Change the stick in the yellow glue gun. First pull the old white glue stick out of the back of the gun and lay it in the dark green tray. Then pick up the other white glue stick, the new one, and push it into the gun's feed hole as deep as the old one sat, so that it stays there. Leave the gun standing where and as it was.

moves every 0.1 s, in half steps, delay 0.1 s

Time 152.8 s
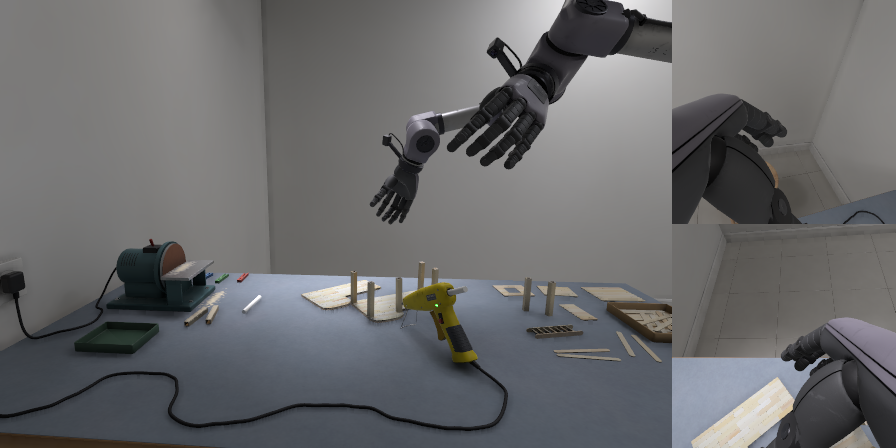C511 R532541514438577486532542585096t515488623i526605624m505606625r484606622l460602603e629463503 L545499388428569508514503599096t515512623i526395624m505394625r484394622l460398603e664465392

hold
Rm500498500
Rm500481499r501490501l500498501
Rm500456485r504458494l505476507
Rm500445462r505437467l511447495
Ri500499500m500459456r503449447l512440467
Rm500482469r501478457l507462454
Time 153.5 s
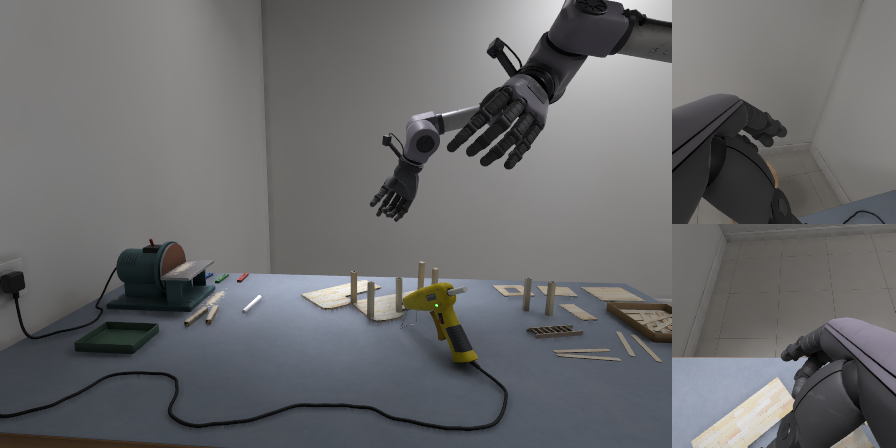C511 R532541514438577486532542585076t515488623i526605624m505553599r489550603l469561606e629463503 L545499388428569508514503599096t515512623i526395624m505394625r484394622l460398603e664465392

Rr500496479l502490466
Ri500501500m500499494r500499493l499501485
Rm500500495r500500495l500501494
Rl500500496 B501499502
B505497509
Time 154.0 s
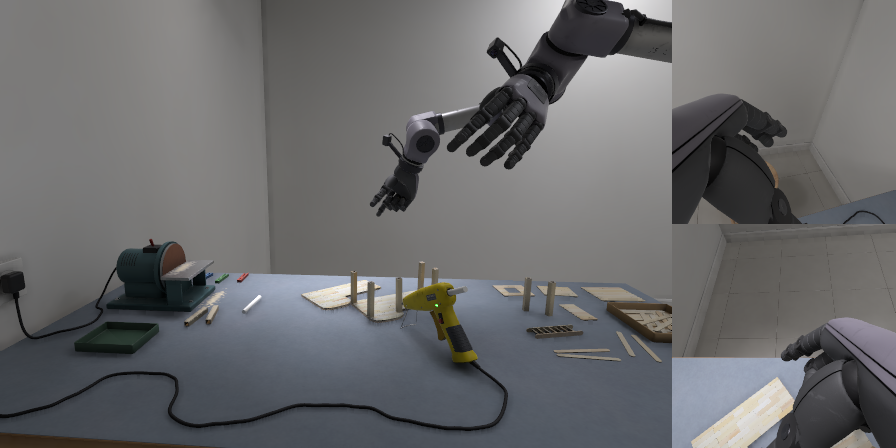C511 R532541514438577486532542585072t515488623i526605624m505543575r489540567l473538561e629463503 L545499388428569508514503599096t515512623i526395624m505394625r484394622l460398603e664465392

B511494518
B517491528
B522488537
B527486545
B531484552
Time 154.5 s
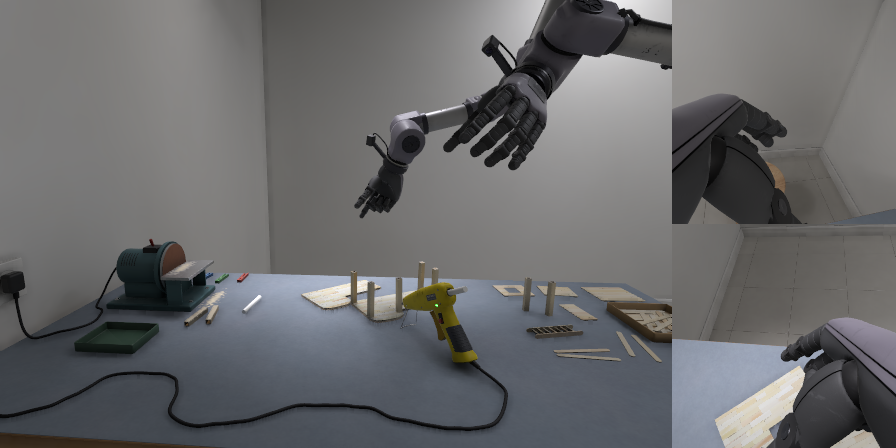C511 R518541507439577480524542588072t515488623i526605625m505544574r489540566l473538560e618463504 L543499383428569501504503600096t515512623i526395624m505394625r484394622l460398603e661465397

B536482559
B540480565
B544478571
B545478575
B548477580
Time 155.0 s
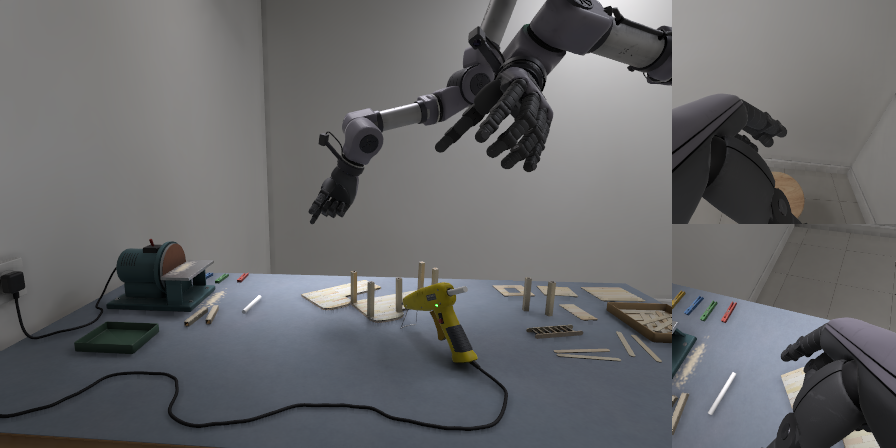C511 R490541487445577468505542591072t515488623i526605625m505544574r489540566l473538560e586463505 L540499370429569486484503599096t515512623i526395624m505394625r484394622l460398603e652465409

B550476582
B550476581
B550476582
B551476584
B550476581
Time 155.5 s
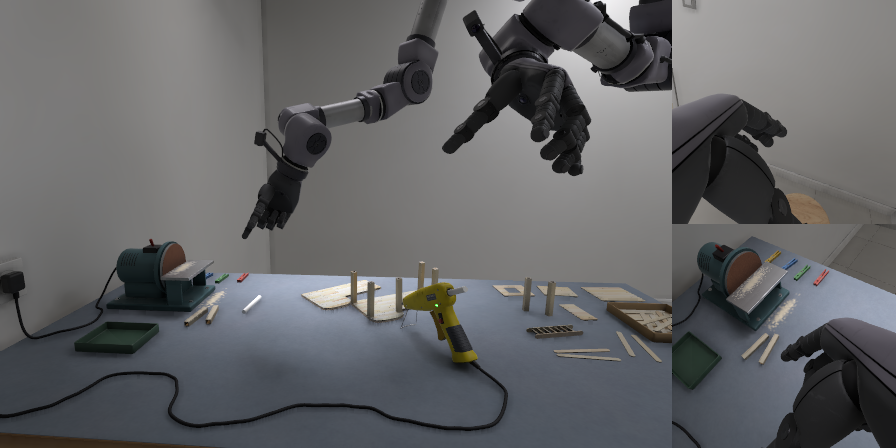C511 R456541443459577452475542587072t515488623i526605625m505544574r489540566l473538560e545463494 L541499349438569464452503588096t515512623i526395624m505394625r484394622l460398603e636465422

B548477578
B545478574
B542479571
B538481563
B534483557
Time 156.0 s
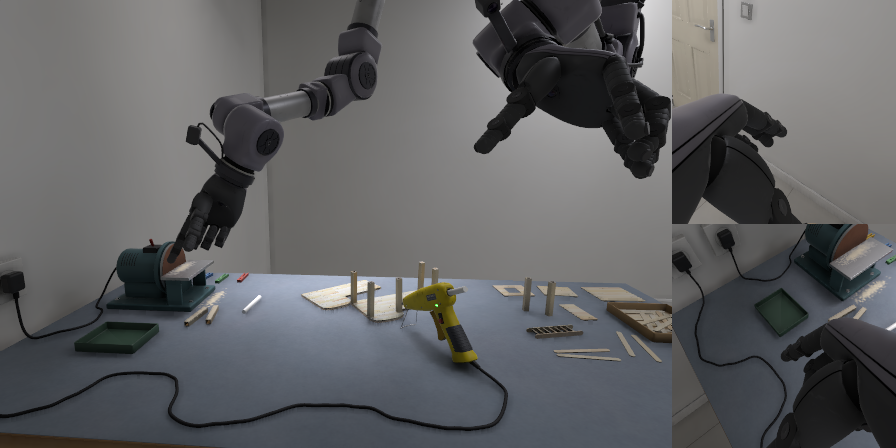C511 R439541399473577442452542577072t515488623i526605625m505544574r489540566l473538560e511463472 L547499333450569448430503571096t515512623i526395624m505394625r484394622l460398603e618465430

B530485550
B525487543
B520489533
B515492524
B510494516
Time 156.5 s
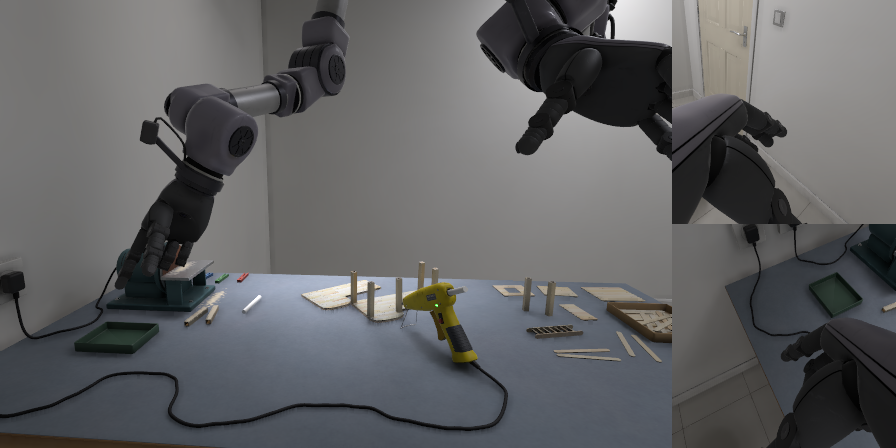C511 R436541372483577438440542568071t515488623i526605625m505544574r489540566l473538560e493463454 L553499325459569441419503559096t515512623i526395624m505394625r484394622l460398603e606465432

B504497508
B498498505
B493495511
B489490521
B486485531
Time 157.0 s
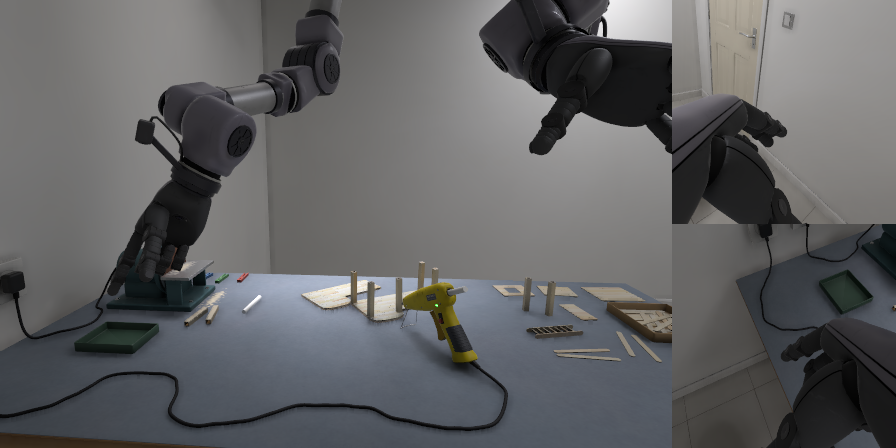C511 R437541368486577438437542566071t515488623i526605625m505544574r489540566l473538560e490463452 L556499326462569439417503555096t515512623i526395624m505394625r484394622l460398603e604465434

B482481539
B478477547
B473473555
B471470561
B468466568
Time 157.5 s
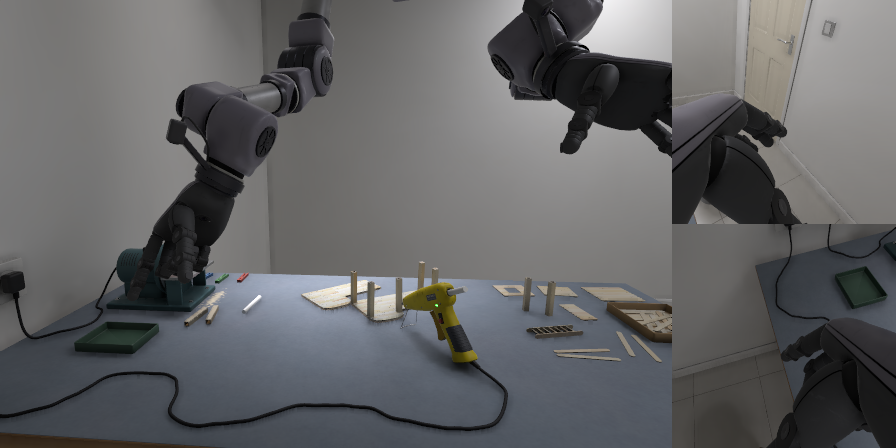C511 R447541366495577436428542556071t515488623i526605625m505544574r489540566l473538560e487463455 L571499341471569434410503543096t515512623i526395624m505394625r484394622l460398603e603465456

B467463572
B464461577
B463460579
B463459582
B462458583
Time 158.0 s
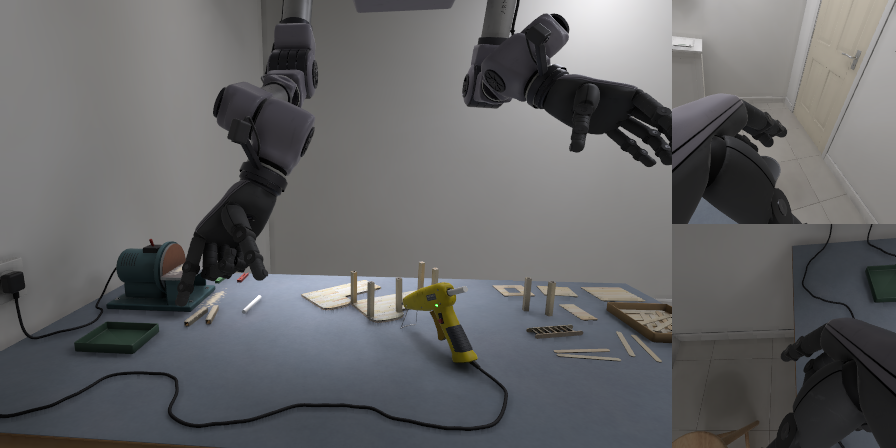C511 R468541364514577438415542532071t515488623i526605625m505544574r489540566l473538560e480463462 L594499378492569428401503514096t515512623i526395624m505394625r484394622l460398603e591465493

B462458583
B462459582
B463460580
B466463575
B467464572
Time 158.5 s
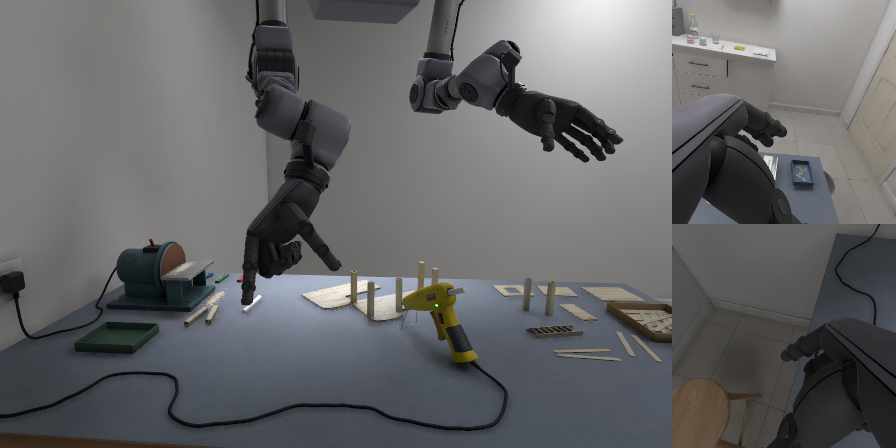C511 R488542370532577445409542505071t515488623i526605625m505544574r489540566l473538560e470463466 L604499420514569429401503484096t515512623i526395624m505394625r484394622l460398603e567465529

B469467567
B471470561
B475474553
B478477546
B482482538
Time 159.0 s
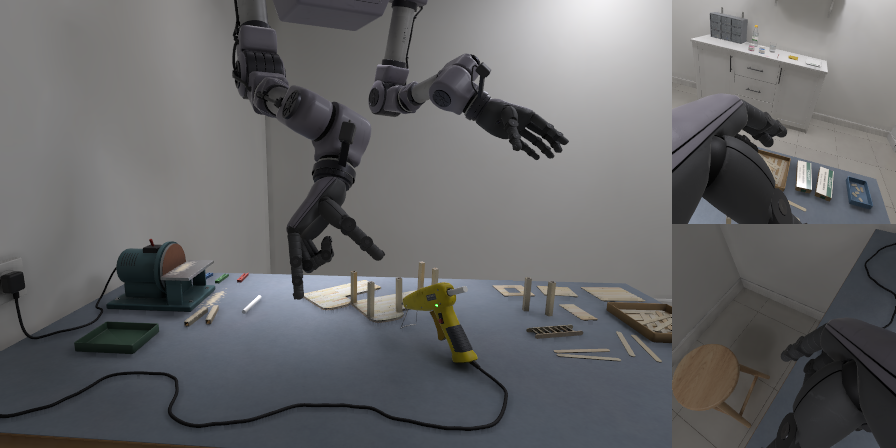C511 R502541377544577454411542484071t515488623i526605625m505544574r489540566l473538560e463463467 L603499452530569434408503461096t515512623i526395624m505394625r484394622l460398603e541465552

B487487528
B490490520
B495495511
hold
hold
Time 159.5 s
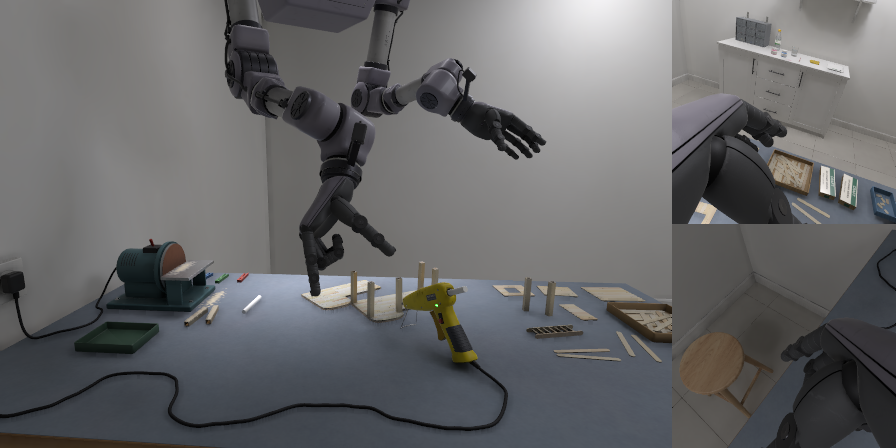C511 R506541380548577458412542477071t515488623i526605625m505544574r489540566l473538560e459463467 L601499464535569437411503454096t515512623i526395624m505394625r484394622l460398603e529465559

hold
hold
hold
R503496490495492503500t500502501i500498501 L507516519508496496500t500499500i500501500m500502500r500502500l500501501
R507490479487484506500t500505501i499495501 L514534542514492490500t500495502i500503501r500503500l500502501
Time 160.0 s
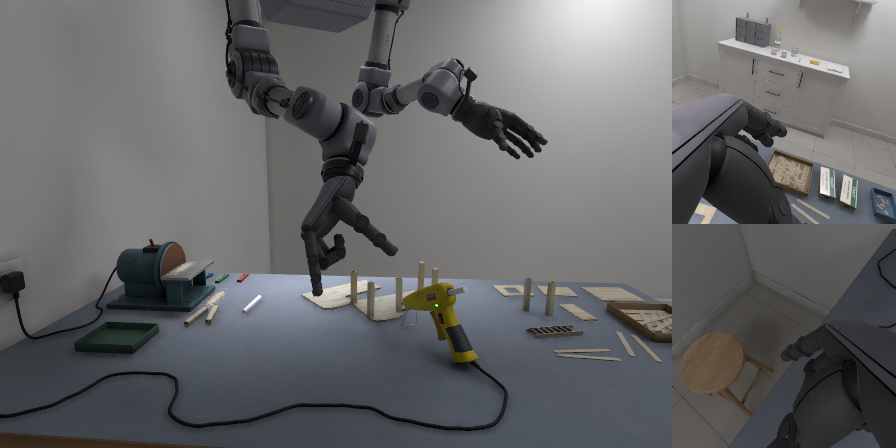C511 R506541380548577458412542477071t515488623i526605625m505544574r489540566l473538560e459463467 L602499463535569437411503454096t515512623i526395624m505394625r484394622l460398603e529465558

R511484472482478509500 L520546563521490481500t500499500i500501500m500501500r500501500l500501500
R516482469480474510500t500506502i500494502 L522548576526490477500t500499500i500501500m500501500r500501500l500501500
R516480469479474512500t500517504i499483503m500500498r500500498l500500498 L520544580527490475500m500501500
R516480471479474512500t500502500i500497500m500500501r500500499l500499500 L521536578526492473500t500498501i500502501m500502500r500502500l500499500
R517478472479474512500t500499500m500500501l500499500 L520526576526494473500m500502500r500502500l500501501
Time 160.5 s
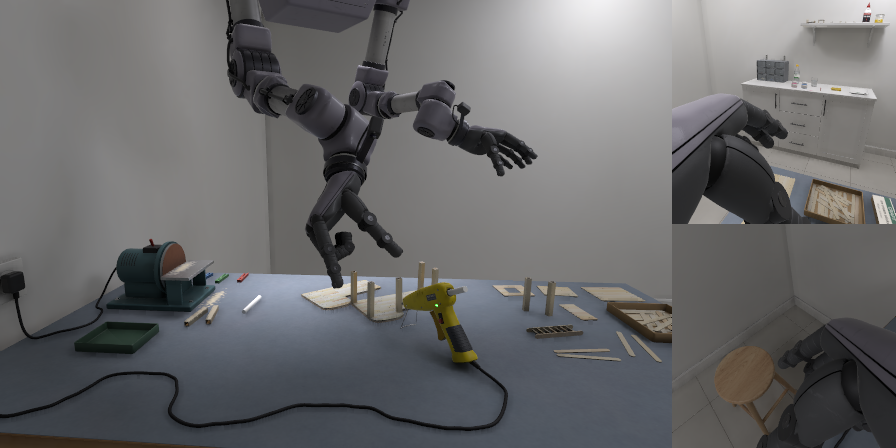C511 R510537372550574456417527451051t515501626i524590628m505544573r489540565l473538559e460463466 L608511483553572456419530450096t515510623i526397625m505396625r484396622l461400604e527464563

R517478472479472514500t500508501i500497500m500500498r500500499l500500499 L517518571526498471500t500498501
R521480475481474515500t500497499i501510497m500501500r500500501l500501500 L514508561525500468500t500498500r500501500
R519480479481474515500t500497498i501509497m500500501 L512502554522504469500t500492502i500504501m500502500r500502500l500502501
R521478480481474515500t500494498i501512497l500500501 L510496547521506469500t500499500i500501500l500501500
R520480483481474515500t500500499i501504498 L508490540519510468500t500497501l500501501
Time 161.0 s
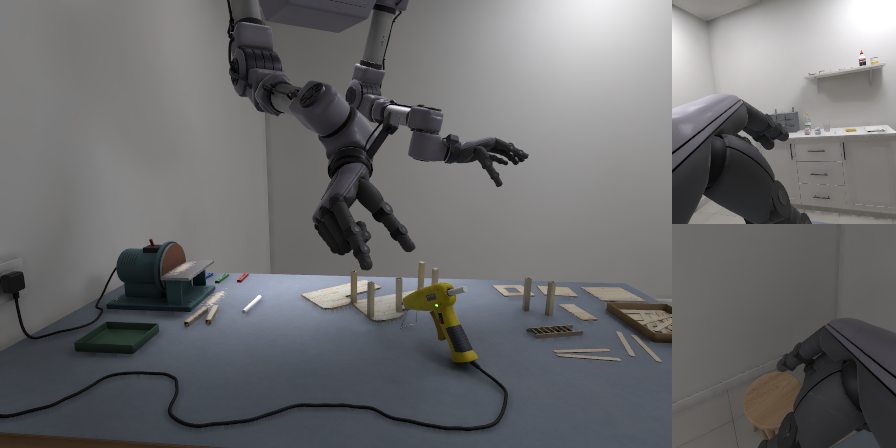C511 R515532366551573455428508431054t515499626i525592628m505544574r489540566l473538559e461463465 L612514499570564470430558459092t515506625i525400626m505398625r484399622l461401605e525462569

R522478484481474515500i500500498 L503484528517512468500t500489502i500503501m500504501
R523478486479472514500t500509501i500499500m500500498r500500499l500500499 L501482521517514468500t500502499i500500499m500502500r500501500l500499500
R528476486479472514500t500500499i501508498m500500499r500500501l500500501 L498478512516518469500t500499500i500501500l500501501
R531476489480474510500t500502500i501506499r500500501l500500501 L494476504516520471500t500494501i500505501m500502500r500501500
R542470493480472504500i500500498m500500501r500500501l500500501 L490476497513522473500t500504499i500495499m500499500r500501500l500501500
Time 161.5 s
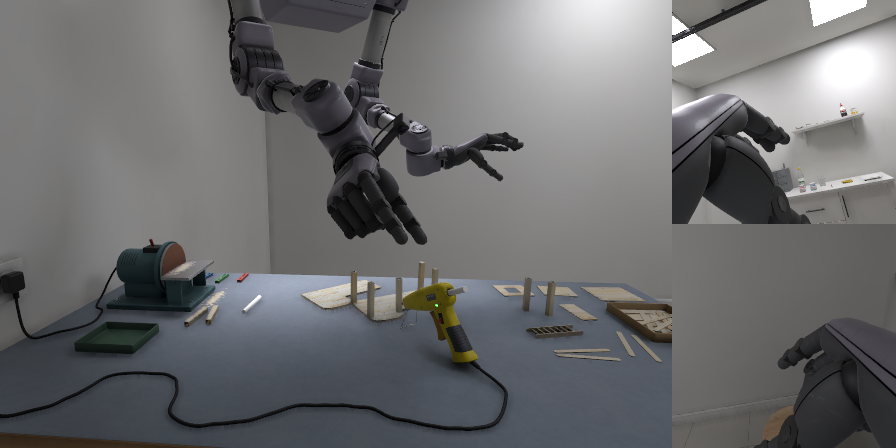C511 R522525361553572455451482415054t515502625i525598627m505544574r489540566l473538559e462462464 L614508506583545468448583481083t515501626i525405627m505401625r484400622l461402605e524460572

R547466496479472500500t500502499i499492499 L487476489512524475500t500505498i501495498m500501500r500501500l500501500
R553460498479472493500t500502500i499492500r500500499 L482476484512526475500i501494498m500499500r500501500
R558458504482472486500t500515499i499489501m500500498r500500497l500500498 L479476481512528475500t500502499m500501500r500501500l500501501
R558456510482472484500t500502498i500499500m500499500r500500499l500500499 L474478475510530476500i500497498r500501500
R556454514482472484500t500501495i500498496m500500501 L472480470509530478500i500496498r500501500
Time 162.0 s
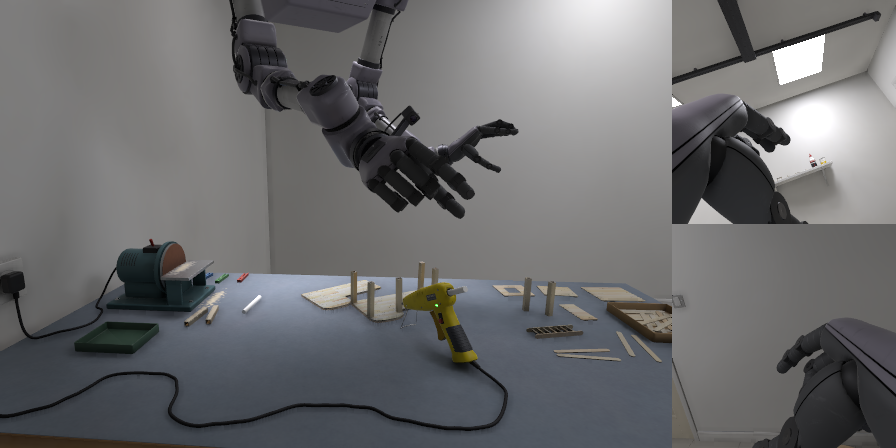C511 R536515361568560458472468409040t515510624i524587626m505544573r489540565l473538559e464461463 L609501502583530452467594502085t515504624i525405627m505402625r485402622l461403606e523459575

R553452517482470484500t500499498i500498498m500500501l500500501 L467480466511532478500t500494501i501494499m500501500r500501500
R551452518482472484500t500510499i499488500m500500498r500500499l500500499 L464482463511532480500t500486502i500498500m500503500r500501500
R547454524482472486500t500499498i500500498m500500499r500500501l500500501 L460486462510532482500t500500499i501495499m500501500
R545456525481470488500t500499495i500500493m500500501 L458486461510534482500t500504499i500500499r500501500l500501500
R538464527477472495500t500503500i500497499m500501500r500501500l500500499 L454488460510534482500i500499499
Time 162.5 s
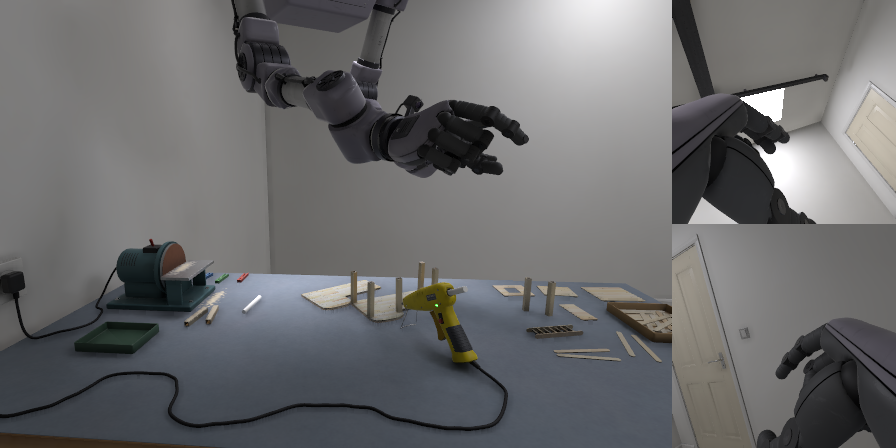C511 R550503366583545467489456411033t515514621i524580624m505543573r489540565l473538559e466461462 L600497493572522435485598517077t515495626i525402627m505404625r485403622l462404606e523459576

R531474529475474500500t500498499i500503499m500500501r500500501l500501500 L454492460509534484500i500499499m500501500r500501500l500501500
R525482527475476507500t500499496i500500496r500500501l500500501 L452494459511534485500i500497498m500501500
R523486526474476510500t500504499i500495498m500500499r500500499l500500499 L448494460511536485500t500499500i500496498r500501500
R517492524473480512500t500497500i500502499m500501500r500500499l500499500 L447498462511534487500i500496498
R515496526471480512500t500500496i500500496m500500501 L445500461513536485500t500494501i501494499m500502500r500501500l500500501
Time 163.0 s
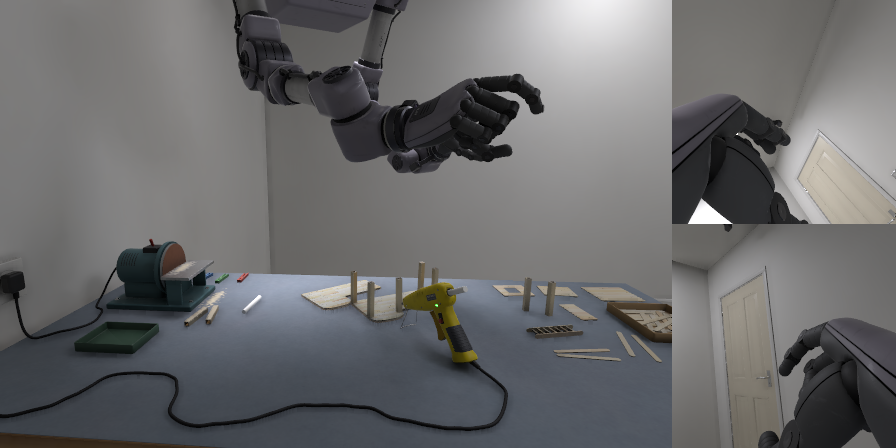C511 R558496374589541478510437423035t515512617i524581618m505543574r489540566l473538560e467460460 L586494482552520417507596528081t515502625i525405627m505405625r485404621l462406607e524459576

R515498526471480512500t500503499i500496498m500500499l500501500 L445502463513534485500t500482501i500501500m500505500r500501500
R515500526472480514500t501515498i499485496m500500497r500500497l500500498 L442506465513534485500t500500499i501495498m500501500r500501500l500501501
R512504527472480514500t500500497i500500497m500499500r500500501l500500501 L441508466513534485500t500505499i500499499r500501500
R512504529473480512500t500498499i500503499m500500501r500500501l500500501 L443510469515534486500i500499499r500501500
R510504528474480510500t500505498i500496498m500500499r500500499l500500499 L446512472517534487500i500503500r500501500
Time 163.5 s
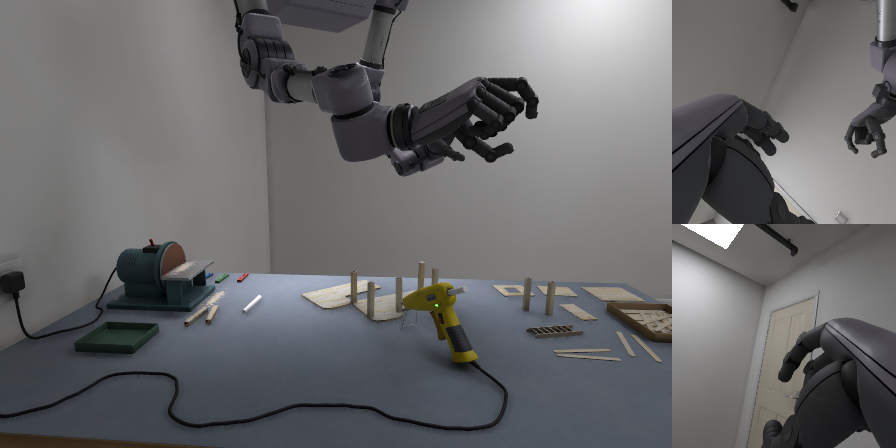C511 R562496382586547483533421448026t516518614i523574614m505543573r489540565l473537559e468459459 L568496471525527407532588534078t515498625i525402626m505407625r485405621l462406607e525460574

R507506530473480512500t500497497i500501497m500500501r500500501l500500501 L445514474517532487500t500501500m500501500r500501500l500501500
R505508529473478512500t500498499i500502499m500500501r500500501l500500501 L447516475518532485500i500503500r500501500
R505508529473478512500t500503499i500498499m500500499r500500499l500500499 L447518477518532485500t500499500i500502499r500501500l500501500
R505508529474478510500t500498497i500501498m500500501r500500501l500501500 L452520478518530483500i500502499r500501500
R503510530474478510500t500500499i500500499m500500501r500500501l500500499 L456522480519528481500t500493501i500501500m500502500r500502500l500501501
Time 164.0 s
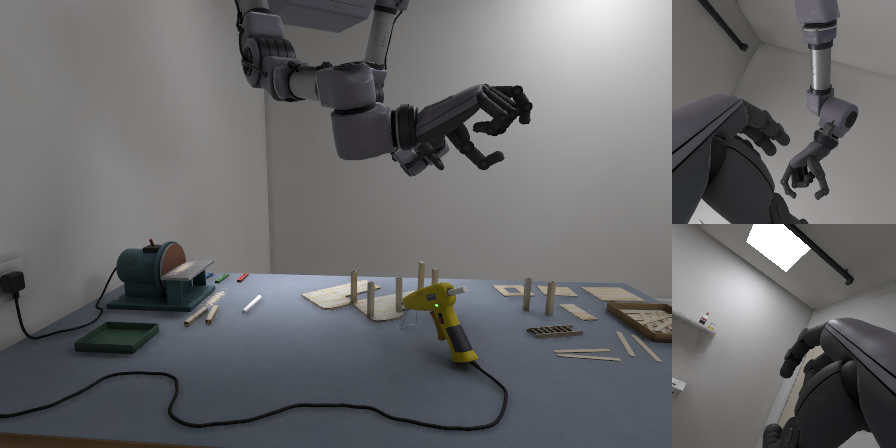C511 R564498390584553486549416477025t516519613i523574612m505543573r489540565l473538559e469459459 L552501464503540409553577536077t515499625i525407626m505407625r485407621l462408608e527461572

R500514532472476510500t501510495i500490494m500500499r500500499l500500499 L460524481519528481500t500485500i500505501m500505500
R499512529472476510500t500498498i500499499m500500501r500500501l500500501 L464526482521526480500t500501500i500501500m500500499
R497514530474476508500t500499498m500500501r500500501l500500501 L471526484522524478500t500499500i500504500m500501500
R494514532474476508500t499497499i500505501m500500501r500500501 L477528486522522478500t500507499i500500499m500499500r500501500l500501500
R493516529476476509500 L485530487521520475500
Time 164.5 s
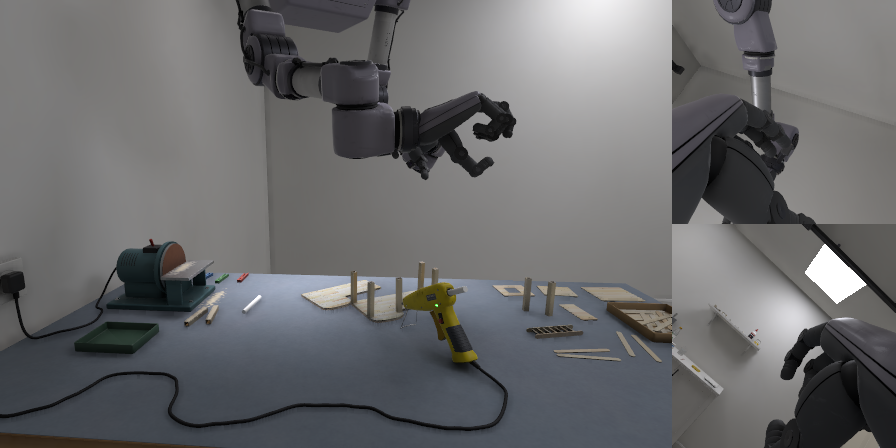C511 R564501398582557490557418507024t516519609i523572609m505543574r489540566l473538559e470458457 L543508460493556417573559534069t515494625i524410626m505409625r485408621l463409608e530463568

R493516529476474509500t500501500 L490530486521518473500i500499500
R488516530477474507500 L499528485521516473500t500501500l500501501
R486516531475474507500 L507528485522514471500l500500501
R484518529475472507500 L516526484521512469500
R485518527477474507500 L522524484520508471500
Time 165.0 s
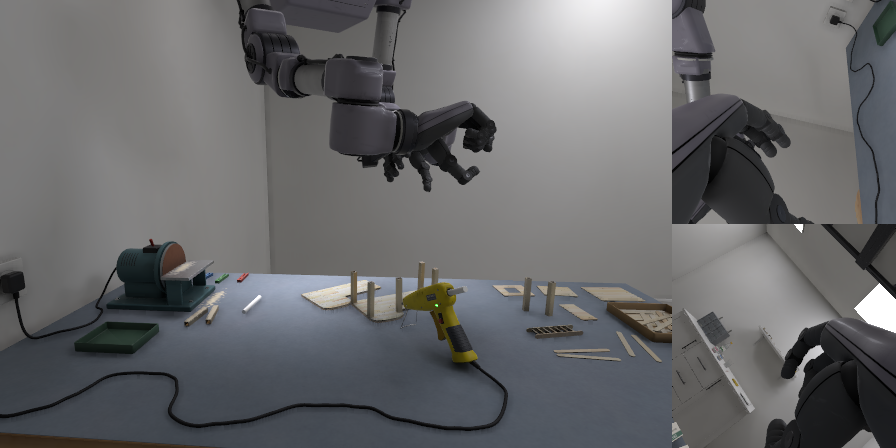C511 R561506407579561495557429542024t515519608i523573609m505543574r489540566l473538559e471457457 L541518457499574432591529530072t515497624i524410626m505409625r485409621l463410609e534465563

R484514524481476507500 L526518483517506472500
R485512520486480506500 L523512488512504476500
L514506494506502487500
R497502503497496501500
hold
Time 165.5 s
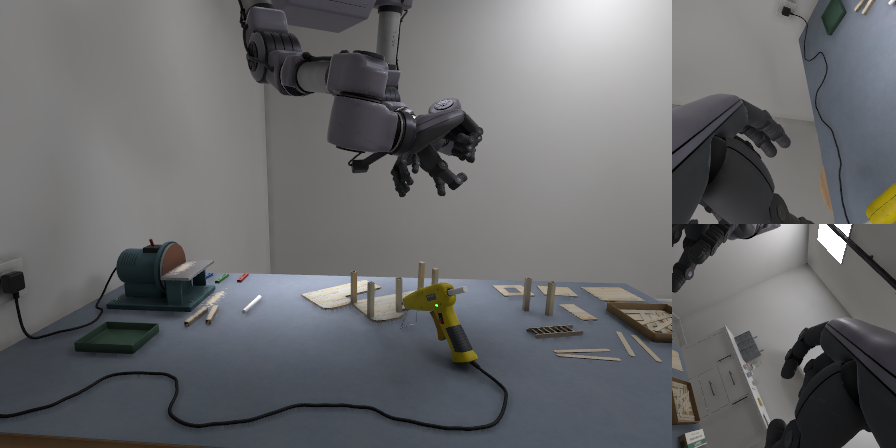C511 R557510412577564499552439560024t516519609i523573609m505543574r489540566l473538559e472457456 L547522454512580441595507529072t515497624i524410626m505409625r485409621l463412609e538466558

R500500500
hold
R501506498e501506498 L500506500e498506499
R500518500e500518500 L500518500e498518499
R500530500e500532500 L500530500e498532499
R500540500e501538498 L500540500e498540499
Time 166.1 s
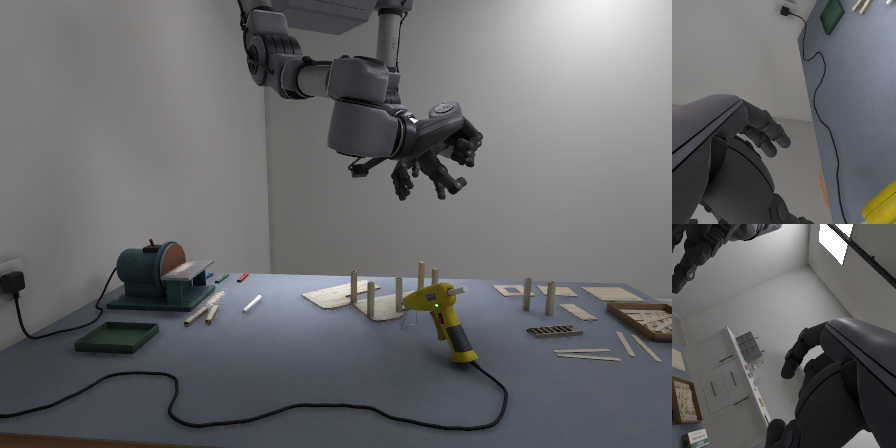C511 R557512412577564500552439560024t516519609i523573609m505543574r489540566l473538559e472458456 L547525454511580441595508529072t515497624i524410626m505409625r485409621l463412609e538468558

R500550500e502538494 L500550500e499542497
R500554500e502538492 L501554498e499544497
R500546500e501540496 L500546500e499542497
R501540498e500542500 L500540500e498542499
R500542500e500544500 L500542500e497542501
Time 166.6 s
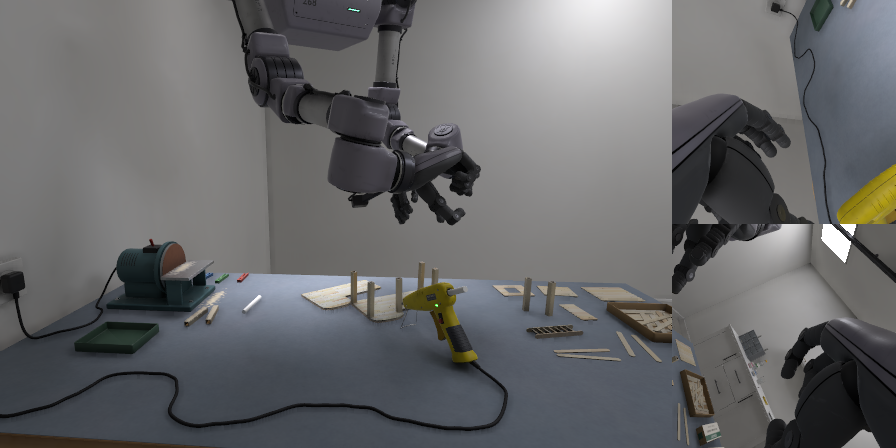C511 R557525412577564500551439560024t516519609i523573609m505543574r489540566l473538559e473468455 L547537454511580441595508529072t515497624i524410626m505409625r485409621l463412609e538479557

R500542500e500542500 L500542500e498542499
R500542500e500542500 L500542500e500542500
R500542500e500542500 L500542500e500542500
R500540500e500542500 L500540500e500540500
R500540500e499542502 L500538500e499540502
